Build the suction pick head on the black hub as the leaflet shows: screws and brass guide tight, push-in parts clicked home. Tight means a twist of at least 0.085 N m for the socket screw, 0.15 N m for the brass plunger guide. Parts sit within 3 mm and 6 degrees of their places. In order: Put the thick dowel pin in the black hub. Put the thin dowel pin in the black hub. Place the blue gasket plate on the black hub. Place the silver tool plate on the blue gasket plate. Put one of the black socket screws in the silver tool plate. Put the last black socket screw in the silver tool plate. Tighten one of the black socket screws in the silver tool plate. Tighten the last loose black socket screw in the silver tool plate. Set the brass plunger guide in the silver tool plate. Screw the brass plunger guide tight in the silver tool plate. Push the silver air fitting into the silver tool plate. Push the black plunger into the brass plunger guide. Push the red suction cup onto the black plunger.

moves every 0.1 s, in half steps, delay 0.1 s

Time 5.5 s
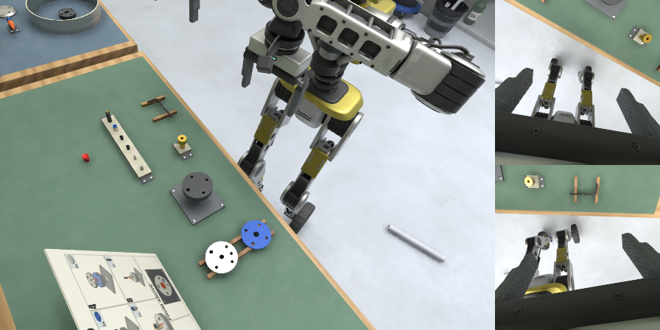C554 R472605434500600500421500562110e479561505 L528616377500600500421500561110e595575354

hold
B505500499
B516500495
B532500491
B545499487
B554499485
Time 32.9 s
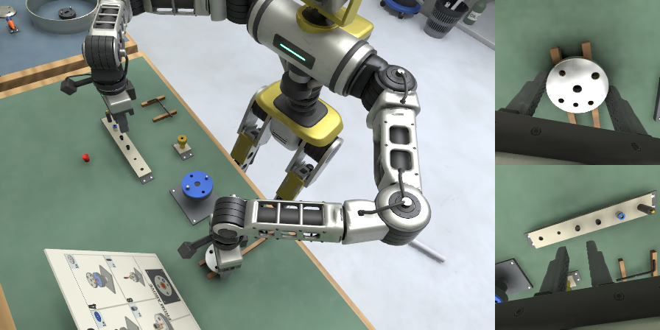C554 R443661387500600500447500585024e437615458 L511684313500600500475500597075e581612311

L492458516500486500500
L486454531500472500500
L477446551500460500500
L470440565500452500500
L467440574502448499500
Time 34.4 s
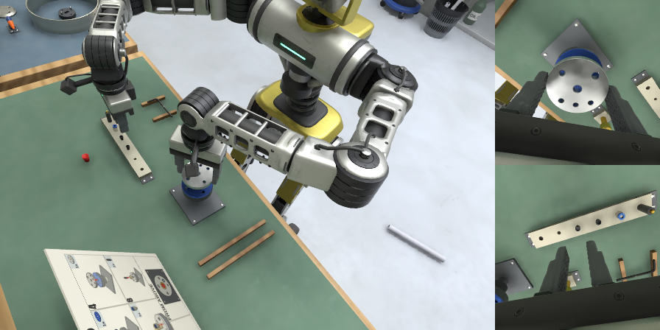C554 R443660387500600500447500585024e437614458 L494660353500600500404500527075e557599320

L500504500
hold
hold
L499510498
L499520498
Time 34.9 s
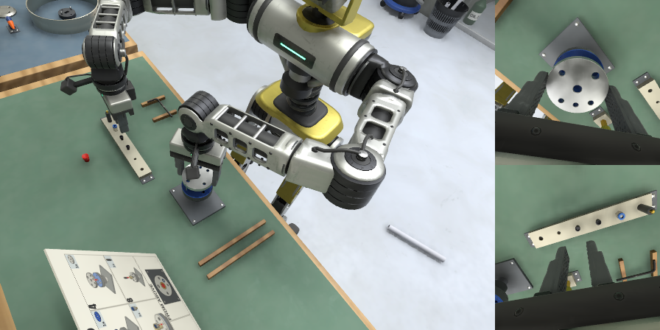C554 R443661387500600500447500585024e437614458 L493661353500600500404500527075e557600320

L500524500
L500520500
L500518500
L500516500
L500510500
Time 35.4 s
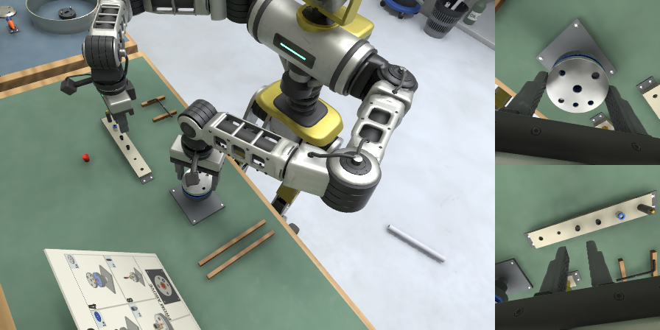C554 R443661387500600500447500585024e437614458 L493668353500600500404500527075e557603320

hold
hold
R500500500500500500504 L500502500500500500515
hold
hold
hold
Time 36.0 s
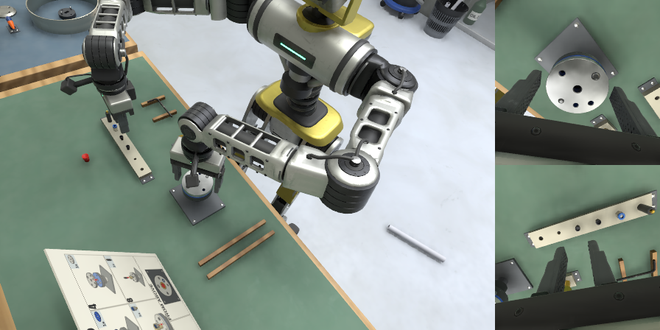C554 R443661387500600500447500585028e437614458 L493668353500600500404500527090e556603320

L500490500
L500474500
R500510500500498500500 L505464496
R500530500500496500503 L511464491
R500552500500494500500 L524468476500502500500
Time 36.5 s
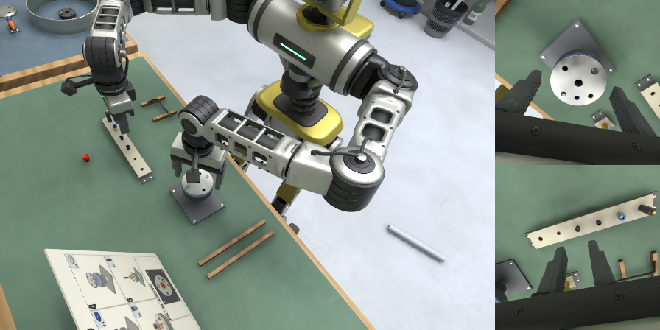C554 R443663387500600500446500584031e437615459 L494662352500600500404500527090e558600319

R500570500500492500495 L545476454500506500500
R500568500500490500500 L563482441500512500500
R502554499500492500500 L570486434502518499500
R502540499498494501500 L572486430502520499500
R500534500 L574484429500520500500
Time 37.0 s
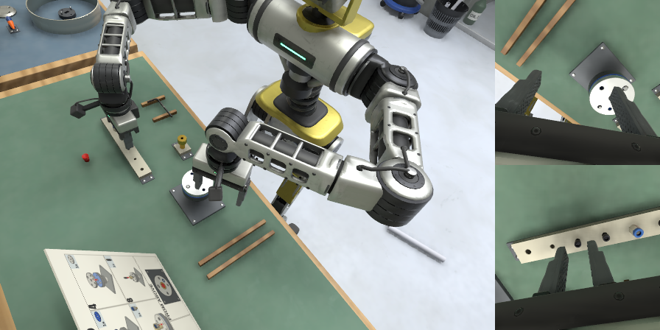C554 R443679387500600500440500580026e438621459 L510657337500600500408500539090e578599312

R500524500 L575484431500522500500
R501512502 L575484431499522498500e590494495
L572484430499520498500e582492501
L572484430500520500500
L574486429500520500500
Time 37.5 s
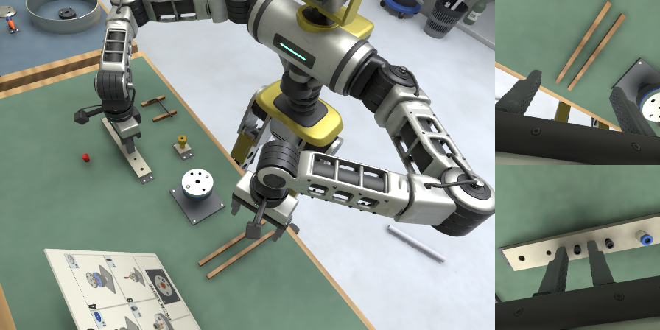C554 R443682387500600500439500580026e438623459 L532652316499600500418499558090e603598311

L574486429499520498500
L571486432499522498500
L566486435499522498500
L556488445500518500500
L542490459500514500500
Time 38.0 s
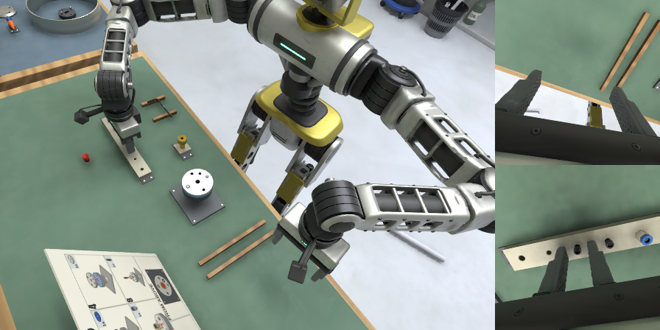C554 R443682387500600500439500580026e439623459 L549648300499600500429499571090e619600315

L524494476499510498500
hold
L502500499
hold
hold
R499500498500500500474
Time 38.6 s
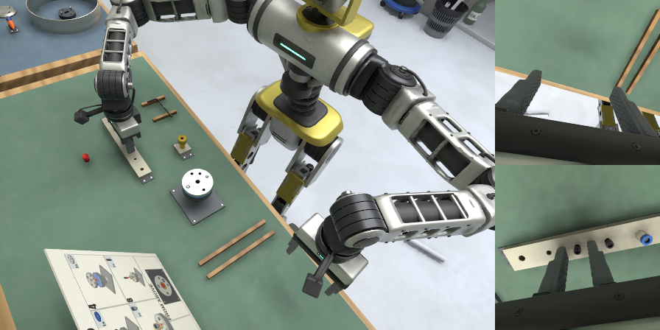C554 R443682387500600500439500580026e439623459 L552648297500600500433500574090e621601315

hold
R500500500
hold
R500492500
R500476500
R505462496500492500500
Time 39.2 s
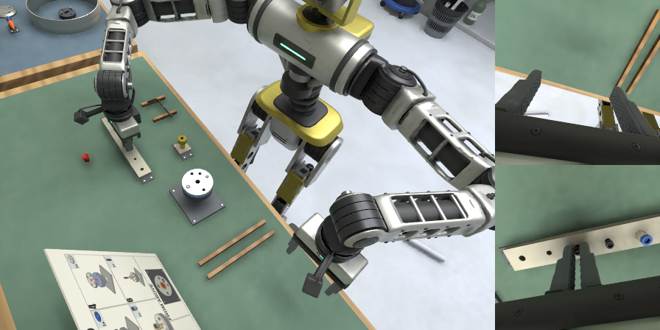C554 R443681387500600500439500580008e438622459 L552648297500600500433500574090e621601315

R513460494501480502500
R532462482501466502500
R555464467502454499500
R572464456502448499500
R580464453500446500500
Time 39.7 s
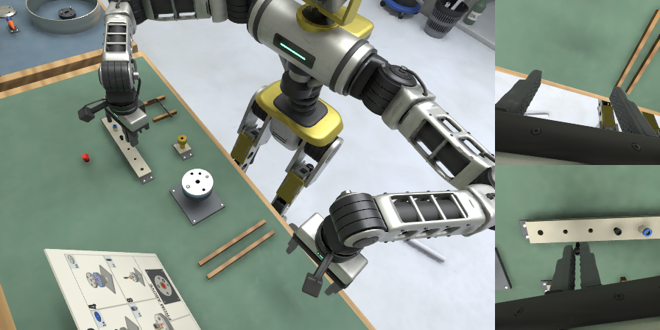C554 R452670382500600500419500559008e438619451 L552648297500600500433500574090e621601315

R581462451500444500500
R583462450500444500500
R583462450500446500500
R581462451500446500500
R578464454499446498500
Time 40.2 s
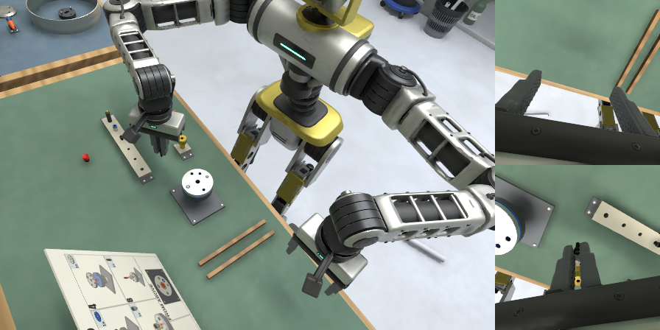C554 R474660368499600500401499511008e443615430 L552648297500600500433500574090e621601315

R573466457499446498500
R560478466500452500500
R537494479500460500500
R517510489500474500500
R506520495500488500500
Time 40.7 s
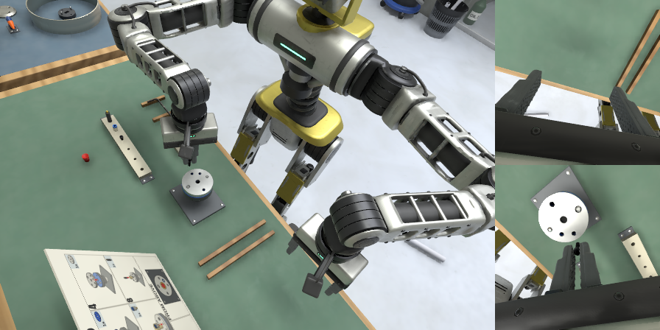C554 R489655359500600500405500468008e449612418 L552648297500600500433500574090e621601315

R503520498
hold
hold
R498500501
hold
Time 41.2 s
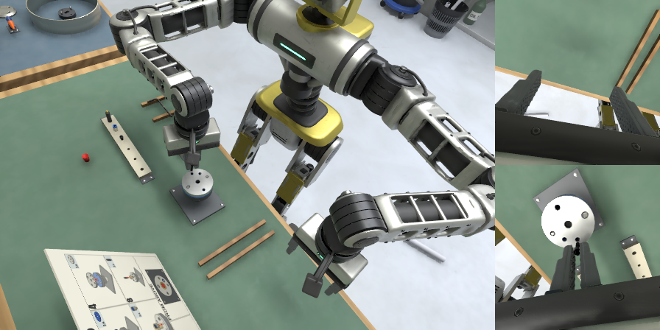C554 R489658359500600500406500465008e449614418 L552648297500600500433500574090e621601315

R500506500
R500514500
R500518500
R500518500
R501516502
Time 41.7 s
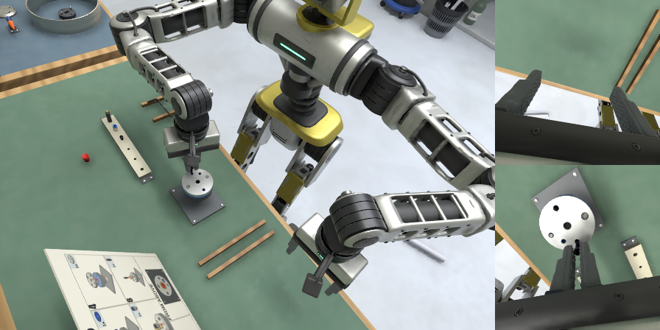C554 R489661359500600500406500465008e449615418 L552648297500600500433500574090e621601315

R500516500
R500514500
R500514500
R500512500
hold
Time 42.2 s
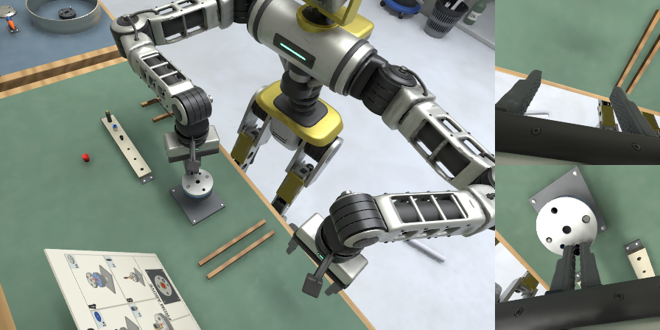C554 R489665359500600500406500465008e449617419 L552648297500600500433500574090e621601315

hold
hold
R501504502500508500500
R501504502500546500500
R501504502499586498500
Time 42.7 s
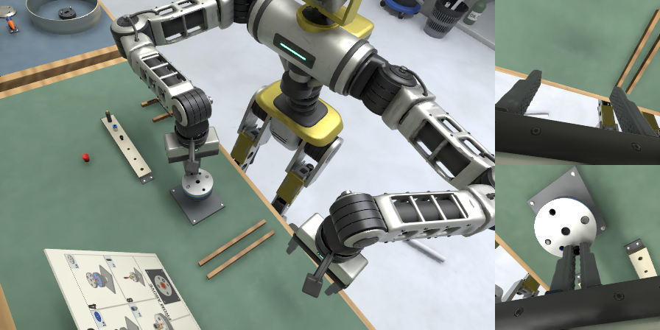C554 R489665359500600500402500479008e449617419 L552648297500600500433500574090e621601315

R501504502499606498500
R500504500502610499500
R500504500502612499500
R500504500499612498500
R500504500499612498500
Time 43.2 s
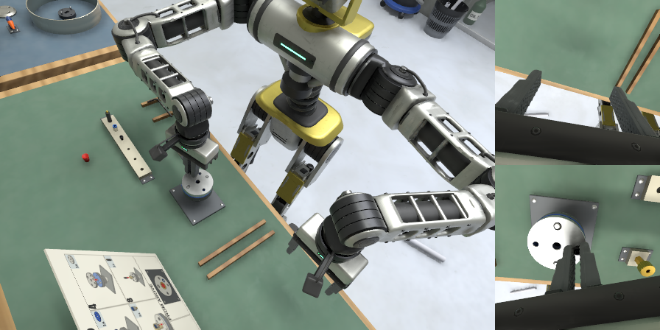C554 R489665359500600500430500571008e450619419 L552648297500600500433500574090e621601315

R500504500502612499500
R500504500502612499500
R498504501500610500500
R500504503500610500500
R500504503500612500500e498498501
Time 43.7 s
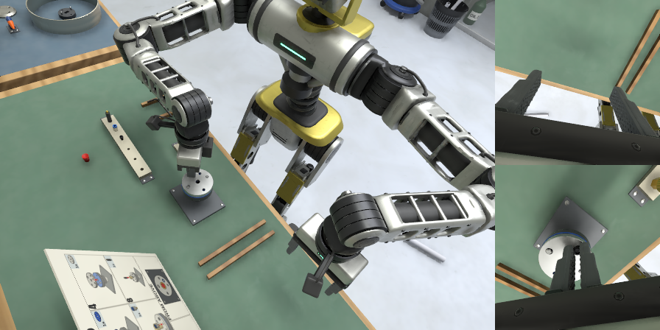C554 R489665359500600500524500597008e451622418 L552648297500600500433500574090e621601315

R500504503500612500500e497488500
R500504503500612500500
R500504503500612500500
R500504503502612499500
R500504503502610499500
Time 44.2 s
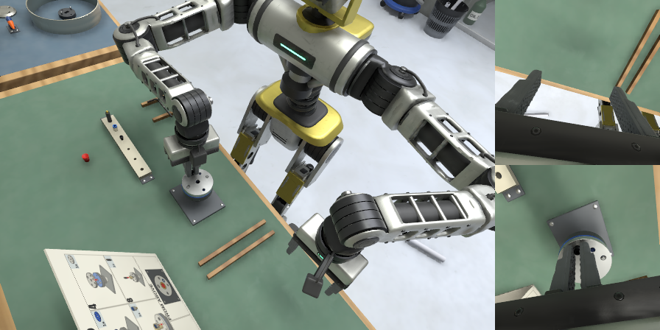C554 R489665359500600500596500529008e450622419 L552648297500600500433500574090e621601315

R500504503500610500500e497492502
R500504503500612500500
R500504503502612499500
R501504502502612499500
R501502502502612499500
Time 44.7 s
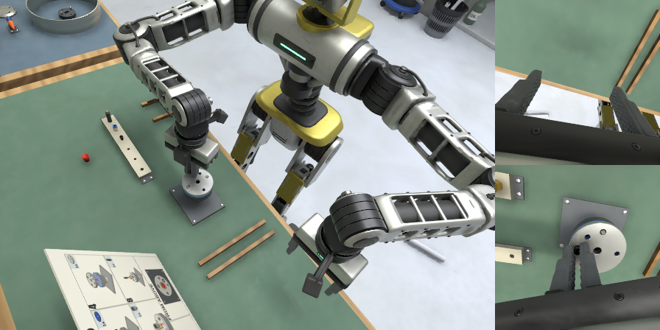C554 R489665359500600500575500433008e450622419 L552648297500600500433500574090e621601315

R501502502500612500500e500506503
R501502502500610500500e496486501
R501502502499610498500
R501502502500612497500
R501502502500610497500e501508502
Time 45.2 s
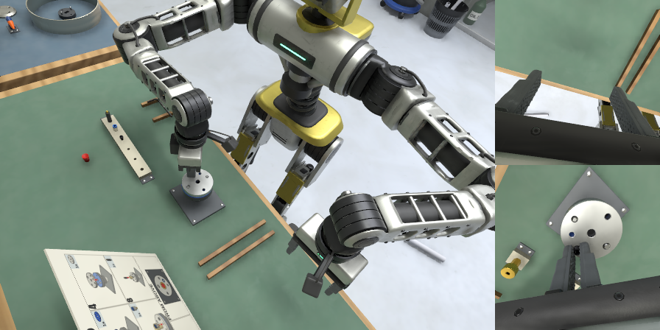C554 R489665359500600500481500402008e450622419 L552648297500600500433500574090e621601315

R501502502502602499500
R501502502500564500500
R501502502500524500500
hold
hold
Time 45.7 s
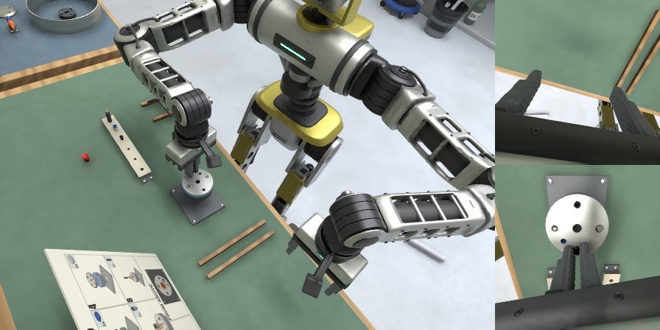C554 R489665359500600499436499423008e451622419 L552648297500600500433500574090e621601315

R501502502502498499518
hold
hold
hold
R500496500500496500500
R500482500500476500500
